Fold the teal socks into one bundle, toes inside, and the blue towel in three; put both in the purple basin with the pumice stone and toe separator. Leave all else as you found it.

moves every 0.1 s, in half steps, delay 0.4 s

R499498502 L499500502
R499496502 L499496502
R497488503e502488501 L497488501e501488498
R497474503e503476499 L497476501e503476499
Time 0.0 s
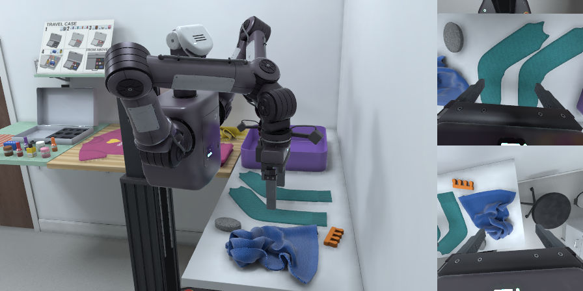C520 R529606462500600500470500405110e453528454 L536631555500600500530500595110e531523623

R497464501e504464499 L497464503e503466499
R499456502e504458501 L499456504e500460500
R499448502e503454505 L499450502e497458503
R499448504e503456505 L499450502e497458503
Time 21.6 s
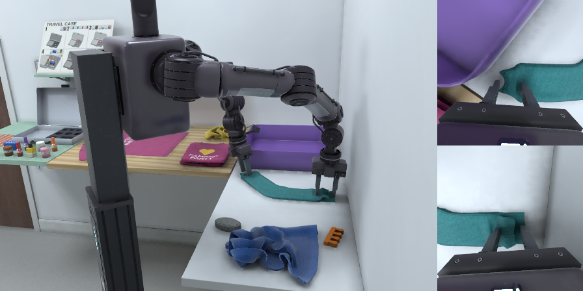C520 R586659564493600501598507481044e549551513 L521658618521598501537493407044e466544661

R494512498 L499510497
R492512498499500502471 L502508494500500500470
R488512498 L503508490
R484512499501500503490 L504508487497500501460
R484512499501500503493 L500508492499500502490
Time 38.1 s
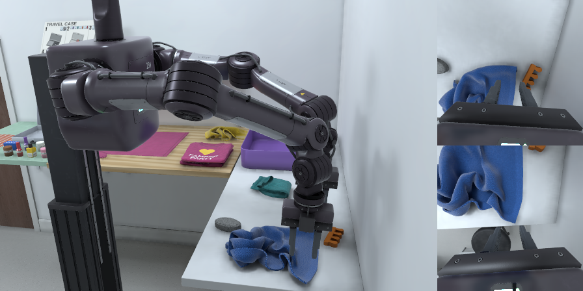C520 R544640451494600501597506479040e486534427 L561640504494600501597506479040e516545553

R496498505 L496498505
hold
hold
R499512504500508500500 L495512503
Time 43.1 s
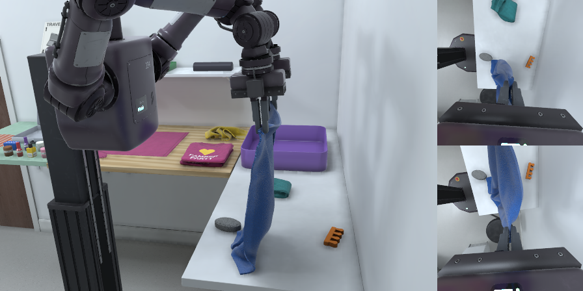C520 R520560462509600499597491477004e450485422 L531560510508600498597491479006e491482579

R446494538501498511500e485486514 L445492537501500511500
R441498542503500511500e481484513 L441498541503500511500
R439498542503500511500 L439500542503500511500e477494535
R439498542503498511500 L440500540503500511500e470492535
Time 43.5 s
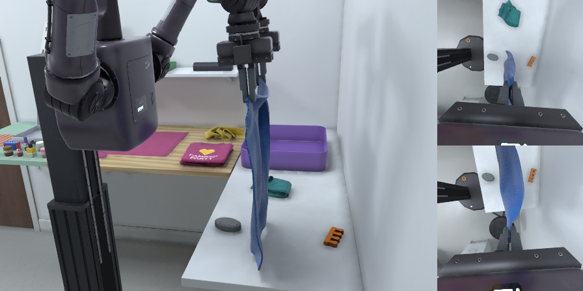C520 R512549466505600499597495478004e444479426 L523549515505600499598495479006e483477584

R440500540503500511500 L440498538503500511500
R440500538503500511500 L442500539503500511500
R445500537503500511500 L445500537503500511500
R450500535503500511500 L448500534503500511500
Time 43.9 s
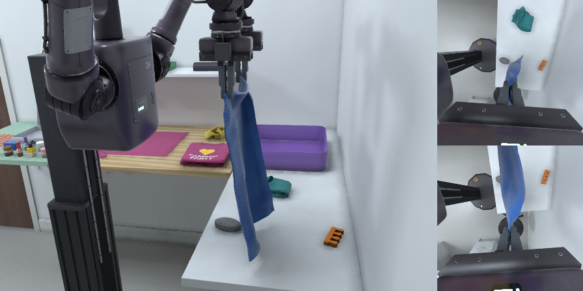C520 R500548475497600500598503479004e440477428 L510549523497600500598503478006e478476593

R461500526503500509500 L460500527
R472500516 L474498517503500505500
R485500508501498503500 L486498506
R494500500 L494500500
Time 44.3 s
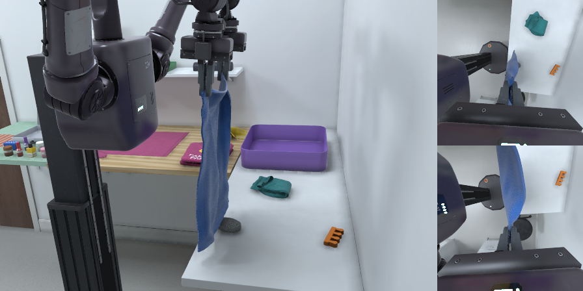C520 R488549483489599502597511478004e440477426 L498549532489599502597511479006e475478602

R498498499501500503500
hold
hold
hold
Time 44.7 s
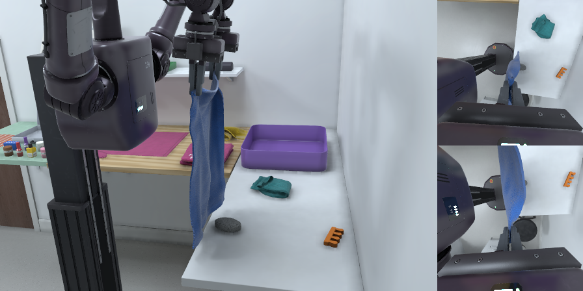C520 R484549485487599503597513479004e441478426 L495549534487599503597514479006e474478604

hold
hold
L499500497
hold
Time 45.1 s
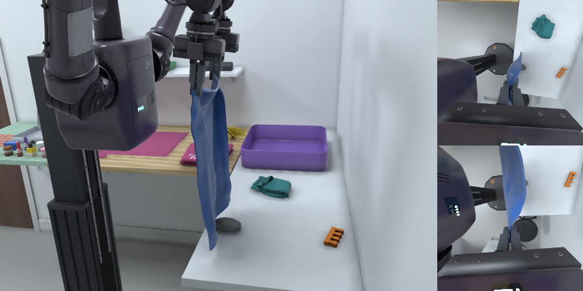C520 R484549486486599503597514479004e441478426 L495549534487599503597514479006e474478604

hold
hold
hold
hold
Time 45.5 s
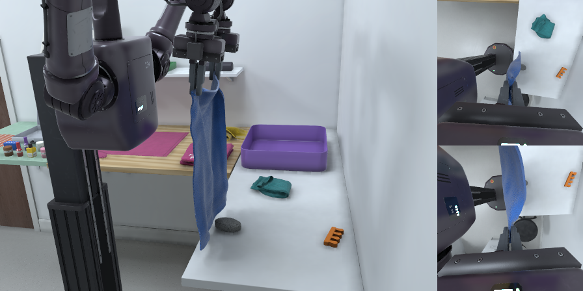C520 R484549485486599503597514479004e441478426 L495549534487599503597514479006e474478603

hold
hold
hold
hold
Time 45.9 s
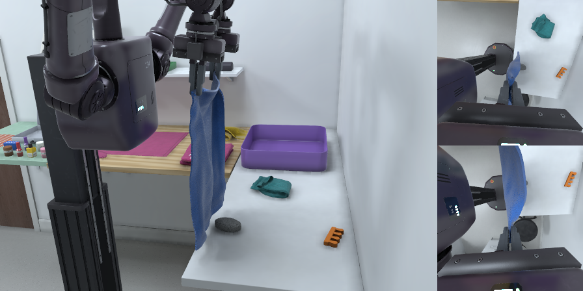C520 R484549485486599503597514479004e441478426 L495549534487599503597514479006e474478603

hold
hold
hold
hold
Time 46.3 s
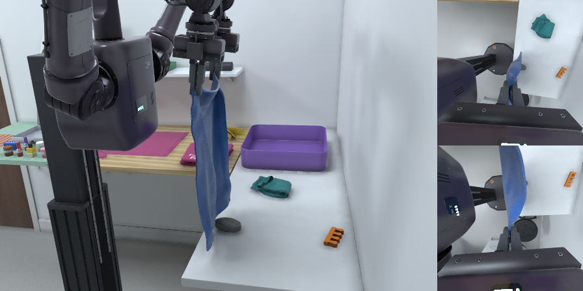C520 R484549485486599503597514479004e441478426 L495549534487599503597514479006e474478603

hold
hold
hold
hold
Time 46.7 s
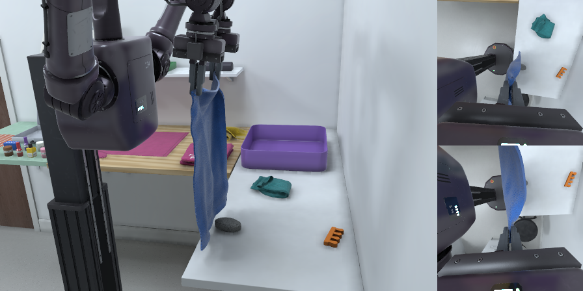C520 R484549485486599503597514479004e441478426 L495549534487599503597514479006e474478603

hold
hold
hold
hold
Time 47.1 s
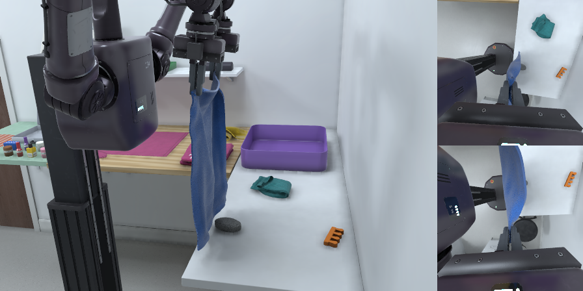C520 R484549485486599503597514479004e441478426 L495549534487599503597514479006e474478603

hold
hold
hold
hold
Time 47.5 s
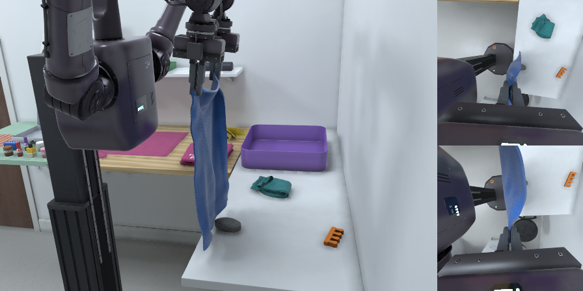C520 R484549485486599503597514479004e441478426 L495549534487599503597514479006e474478603

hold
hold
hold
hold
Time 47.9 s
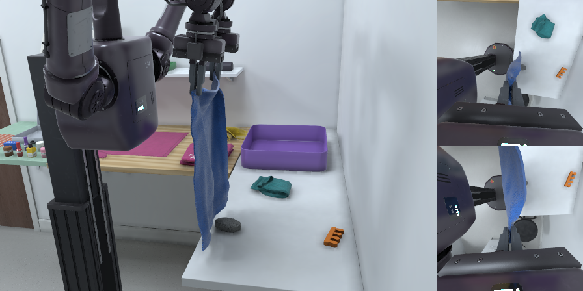C520 R484549485486599503597514479004e441478426 L495549534487599503597514479006e474478603

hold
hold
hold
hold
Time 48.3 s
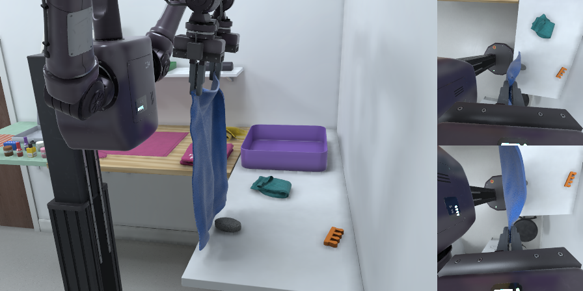C520 R484549485486599503597514479004e441478426 L495549534487599503597514479006e474478603

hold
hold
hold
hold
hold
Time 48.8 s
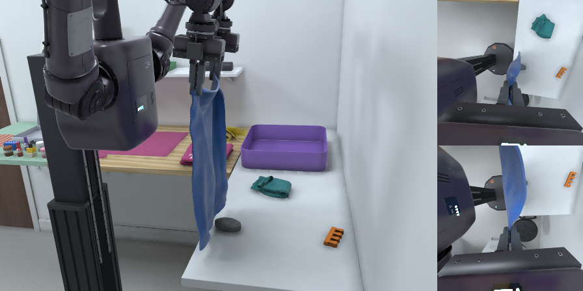C520 R484549485486599503597514479004e441478426 L495549534487599503597514479006e474478603

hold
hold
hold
R514510494499500497500e505498506 L515510498499500497500e503500497
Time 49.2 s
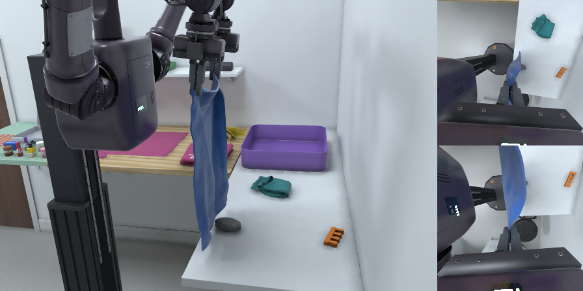C520 R484549485486599503597514479004e441478426 L495549534487599503597514479006e474478603

R535524488498500493500e513502506 L537522497497500495500
R562542483499500489500e530508505 L563540492497500491500
R584556478498500487500 L586556485498500487500
R597568476496500484500 L600568481496500484500
R604576475496500484500 L605576478495500482500
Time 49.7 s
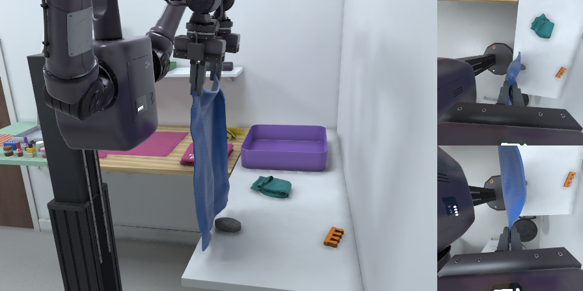C520 R487550485488599503597512479004e442478426 L498550533488599503597512479006e475478603

R606578476497500482500e560526516 L605578478495500482500e552524461
R605576478497500482500e559528520 L603576477497500482500e550526455
R601576477497500482500e562534521 L601576477497500482500e557540457
R601578477496500484500e567544521 L601578477496500484500e567556460
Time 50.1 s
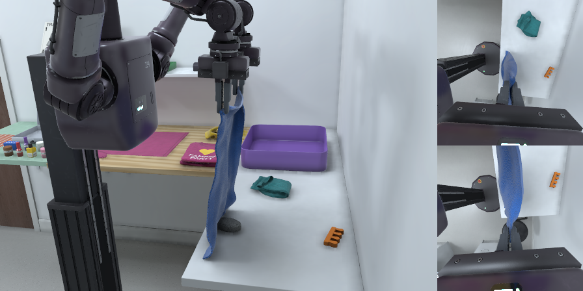C520 R506564480497600500598503478004e454482428 L517564530497600500598503479006e486482597

R603580479e576564517 L601580477e571572459
R601584479e581580516 L601584479e568578450
R599586478499500496500e574590519 L596586479e560584447
R592586480e566592524 L592586478499500496500e552590447
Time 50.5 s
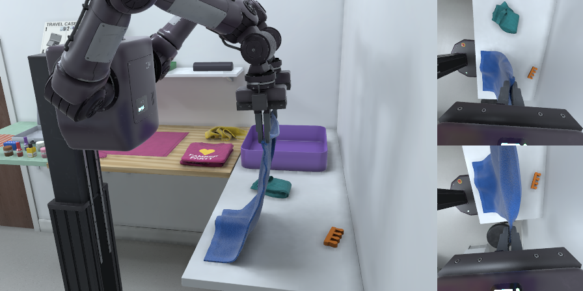C520 R530581474508600498597492478004e467490433 L541581525509600498597491479006e499491587

R581586483497500489500e552588522 L581586481497500489500e541586456
R567586485497500482500e540584514 L568586483495500482500e529578467
R543586490497500482500 L543588490496500484500e522576484
R518588497497500489500e520572502 L516588495497500489500e518572489
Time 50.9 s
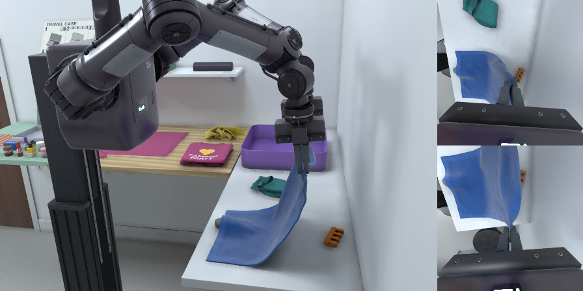C520 R552600470510599498597489478004e483508437 L563600520510599498597489479006e512509577

R486586504499500502500e515570500 L485586502499500502500
R458580508504500514500 L458580508502500513500
R435568514505500518500 L435570514504500520500
R422558516504500520500 L421558518504500520500
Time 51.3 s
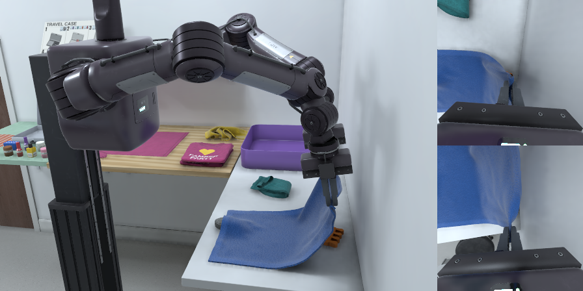C520 R565620467519598495596480479004e489524438 L576620517519598496596480479006e517524573

R417552518503500518500 L417552518503500518500
R419550517504500514500 L419550517504500514500
R433554515503500509500 L433554515503500509500e503524503
R449558509 L449556509501500504500
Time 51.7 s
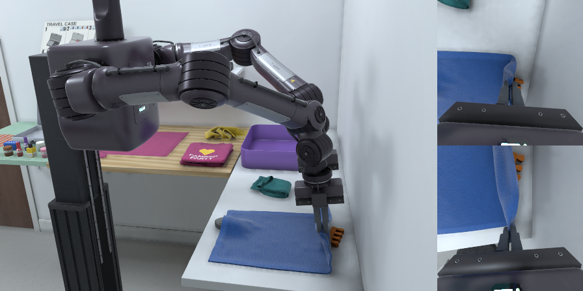C520 R555637469509600498597491479004e490533437 L566638519509600498597491479006e518533573

R464548508 L466546508
R477532506500500500526 L477534506500500500525
R487516502 L486516504
Re505498510 L493504502
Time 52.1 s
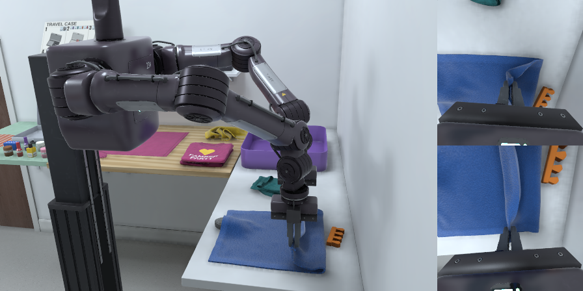C520 R540649472501600500598499478004e489540434 L551650523501600500598499479006e519538576

hold
hold
hold
hold
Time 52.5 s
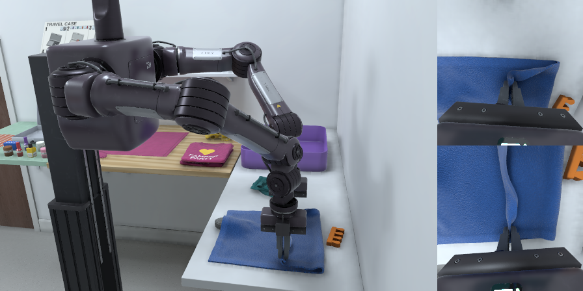C520 R535656473501600500598499478018e489542434 L546656523501600500598499479008e519541576

hold
hold
hold
hold
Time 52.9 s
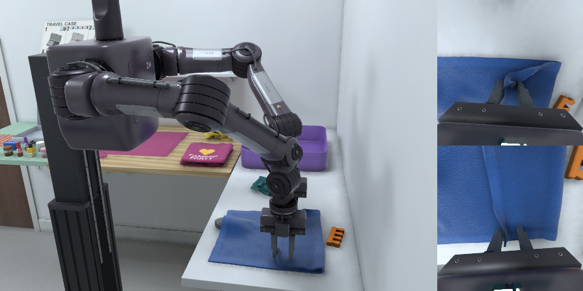C520 R536656473500600500598500478030e489541434 L547656523500600500598500479031e519541576

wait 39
R496498501500500500503 L496498501
R487498502 L487498502
R474496504500500500510 L473496506500500500509
R453496511 L453494511
R435492514 L437492514
R424482516 L426482517
R422470516 L421472520e495494544
R416464516499500497500 L418464527499500497500
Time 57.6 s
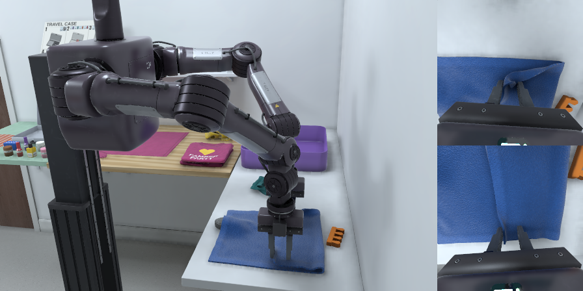C520 R532656474500600500598500478040e488541431 L543656524500600500598500479031e518540580

R412462515499500496500 L416462535499500496500
R410470512498500493500e487482481 L418470542498500493500
R415480510498500493500 L422480543498500493500
R435490507498500493500 L441488536500500494500
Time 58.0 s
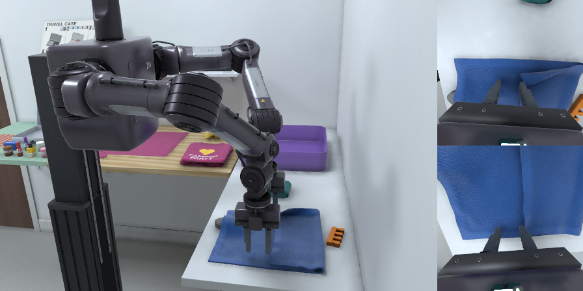C520 R515651478501600500598499478040e484537424 L526651528501600500598499479040e517538590

R459494504 L463494524499500496500
R479498500 L482498511
R494500500500500500500
R498500499
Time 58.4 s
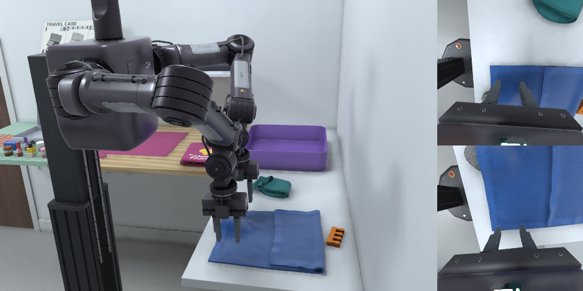C520 R497645480507600499597493479040e482535420 L509645537506600498597493479040e514536601

hold
hold
hold
hold
